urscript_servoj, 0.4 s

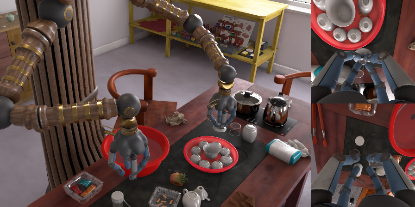R joints 89 62 -103 122 60 -95 -8, 489 -431 219, -1 0 -100, 74 68 0, 37, tips 0 -28 179, 28 0 179, 0 28 179, -28 0 179. L joints 42 62 -103 87 62 -78 74, 679 185 99, 0 0 -100, -92 -38 0, 19, tips 0 19 179, 22 0 176, -1 -20 179, -21 0 176. Torso joints 480. Base. Camera 965 -1289 1108, -34 78 -52, 91 41 2
servoj([1.5605, 1.0901, -1.7921, 2.1244, 1.0517, -1.6501, -0.1464]) # right
rq_move(207) # right
set_thumb([0.000, -0.028, 0.179]) # right
set_index([0.028, 0.000, 0.179]) # right
set_middle([0.000, 0.028, 0.179]) # right
set_ring([-0.028, 0.000, 0.179]) # right
servoj([0.7379, 1.0882, -1.7923, 1.5267, 1.0831, -1.3533, 1.2884]) # left
rq_move(230) # left
set_thumb([0.000, 0.019, 0.179]) # left
set_index([0.022, 0.000, 0.176]) # left
set_middle([-0.001, -0.020, 0.179]) # left
set_ring([-0.021, 0.000, 0.176]) # left
set_torso([0.480])
set_base([0.000, 0.000, 0.0000])

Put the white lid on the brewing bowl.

servoj([1.5612, 1.0901, -1.7918, 2.1253, 1.0519, -1.6500, -0.1464]) # right
servoj([0.5550, 1.0803, -1.7319, 1.4889, 1.0831, -1.3849, 1.4096]) # left
rq_move(249) # left
set_thumb([0.000, 0.015, 0.177]) # left
set_index([0.021, 0.000, 0.176]) # left
set_middle([0.000, -0.013, 0.175]) # left
set_ring([-0.020, 0.000, 0.176]) # left
set_base([0.000, 0.000, -0.0001])
